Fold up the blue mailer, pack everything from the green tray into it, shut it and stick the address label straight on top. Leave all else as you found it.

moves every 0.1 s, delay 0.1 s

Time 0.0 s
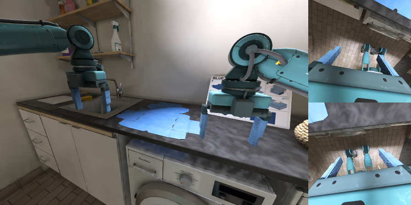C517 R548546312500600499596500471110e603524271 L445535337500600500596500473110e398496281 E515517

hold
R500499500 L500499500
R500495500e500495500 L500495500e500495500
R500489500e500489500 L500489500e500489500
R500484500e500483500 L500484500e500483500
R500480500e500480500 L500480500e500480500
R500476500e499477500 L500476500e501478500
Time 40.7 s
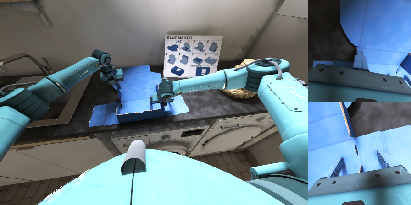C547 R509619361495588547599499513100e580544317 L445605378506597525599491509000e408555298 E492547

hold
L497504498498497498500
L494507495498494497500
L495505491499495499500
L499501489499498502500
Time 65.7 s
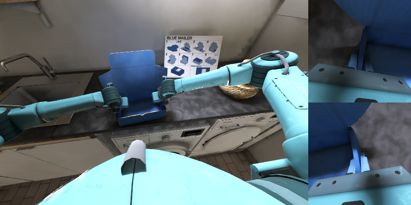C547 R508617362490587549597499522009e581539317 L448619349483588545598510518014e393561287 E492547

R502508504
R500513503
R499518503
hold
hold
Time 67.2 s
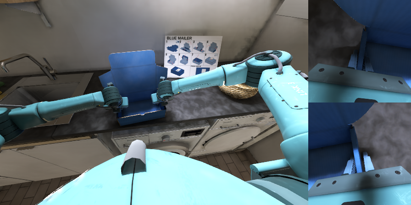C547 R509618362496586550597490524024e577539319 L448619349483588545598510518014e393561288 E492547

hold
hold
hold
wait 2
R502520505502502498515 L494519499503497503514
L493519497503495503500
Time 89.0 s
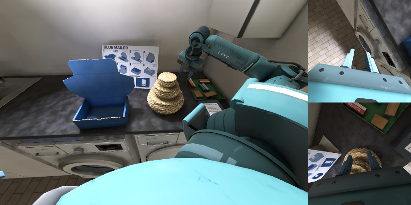C544 R546579384503595531573519434044e599545319 L381594265469591528567500574033e377548178 E457544

R549530496495517496500
R551526496493516496500e509508484
R553524497491516497500e506508488
R553522499491515497505e505505490
R552523505492514496500e501500498
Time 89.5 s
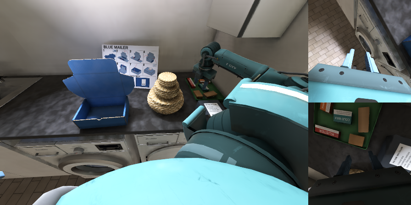C544 R570592381516597519553508416051e604550310 L381594265469591528567500574033e377548178 E457544

R549525511493513494500e497494507
R546526518495512491500e492492516
R543525521497511490500
R527515515499507493500
R509505506500502497503
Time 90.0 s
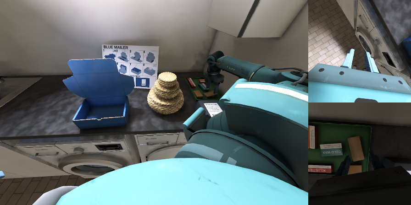C544 R598606388531595501530491405056e602547313 L381594265469591528567500574033e377548178 E457544

hold
R499499500500500500500
hold
hold
hold
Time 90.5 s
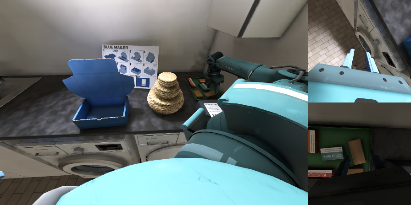C544 R599606388532595501529491405059e601546315 L381594265469591528567500574033e377548178 E457544

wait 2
R499513504500499500500
R499525508500498500500
R499525506
R499517502
R500513500
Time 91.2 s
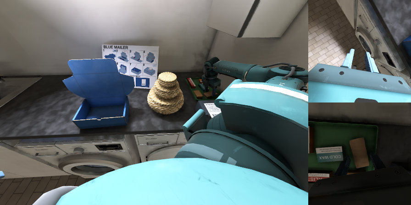C544 R598615390533595501531491405059e599545318 L381594265469591528567500574033e377548178 E457544

R500512500
R500508500
hold
hold
R500500500500500501460
R500500500500500501460
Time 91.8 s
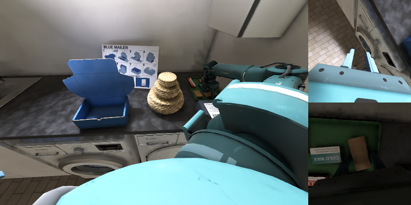C544 R598619390533595502531491405059e598545319 L381594265469591528567500574033e377548178 E457544

R500500500500500500460
R500500500500500500460
R500500500500500500490
R500500500500500500490
R500498500500500500490
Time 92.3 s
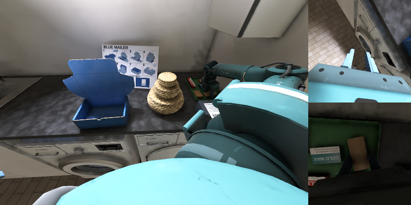C544 R598619390532595502531491405044e599545319 L381594265469591528567500574033e377548178 E457544

R500487500
R500475500
R500469500e504506493
R501471500500500499500e503505495
R501482500
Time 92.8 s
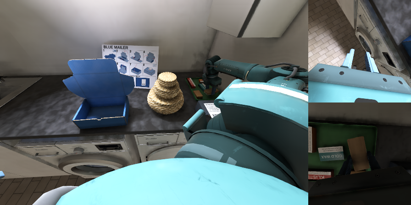C544 R598610390531595502531492405043e600546317 L381594265469591528567500574033e377548178 E457544

hold
R500500500
hold
hold
hold
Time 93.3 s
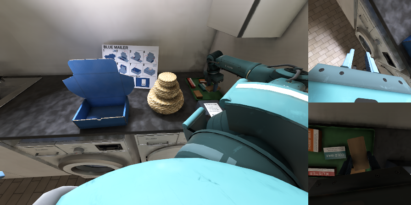C544 R598606390532595502531491405043e600546317 L381594265469591528567500574033e377548178 E457544

R480489498506495501500
R460479495512490502500
R451471493514488502500
R454470493513487502500
R457467493511485501500e504506492
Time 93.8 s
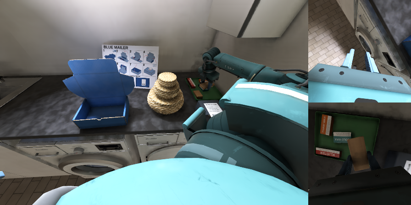C544 R583597389529594521544507410043e603548312 L381594265469591528567500574033e377548178 E457544

R461463492509484500500e501505497
R461460493507484500500e498502503
R460461494504483501500
R458464495502482503500
R455467496500482505500
